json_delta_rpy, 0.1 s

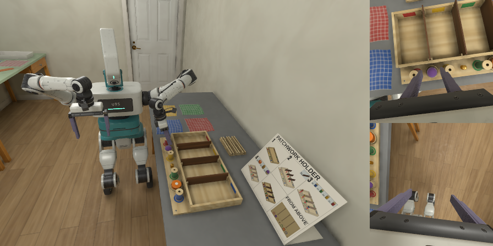R 430 -95 225, 0 0 -100, 0 -100 0, 128. L 365 300 93, 1 29 -96, 100 -3 0, 58. Base. Camera 1269 115 803, -81 25 -53, 25 97 7

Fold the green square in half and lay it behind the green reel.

{"left": {"position": {"x": -0.1, "y": 0.0, "z": 2.7}}}
